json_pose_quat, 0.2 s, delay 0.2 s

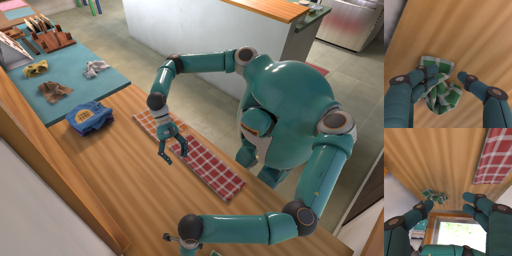R 476 -49 1004, 0 61 -79, -98 -16 -12, 49, tips 0 -34 145, 12 33 147, -12 33 146. L 588 249 885, 4 -1 -100, -69 -73 -2, 32, tips 0 25 145, 12 -24 147, -12 -24 146. Base. Camera 677 438 1761, -33 -58 -74, -87 49 0
{"right": {"position": [0.476, -0.049, 1.004], "rotation": [0.248, -0.734, 0.599, 0.204], "gripper": 0.049, "thumb": [0.000, -0.034, 0.145], "index": [0.012, 0.033, 0.147], "middle": [-0.012, 0.033, 0.146]}, "left": {"position": [0.588, 0.249, 0.885], "rotation": [0.004, -0.929, 0.369, -0.021], "gripper": 0.032, "thumb": [0.000, 0.025, 0.145], "index": [0.012, -0.024, 0.147], "middle": [-0.012, -0.024, 0.146]}, "base": [0.000, 0.000, 0.000]}

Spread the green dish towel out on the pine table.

{"right": {"position": [0.469, -0.050, 1.008], "rotation": [0.264, -0.733, 0.583, 0.231], "index": [0.012, 0.032, 0.146], "middle": [-0.012, 0.033, 0.147]}, "left": {"position": [0.593, 0.245, 0.860], "rotation": [0.004, -0.876, 0.482, -0.007], "gripper": 0.030, "thumb": [0.000, 0.024, 0.146], "index": [0.012, -0.023, 0.147], "middle": [-0.012, -0.023, 0.147]}}
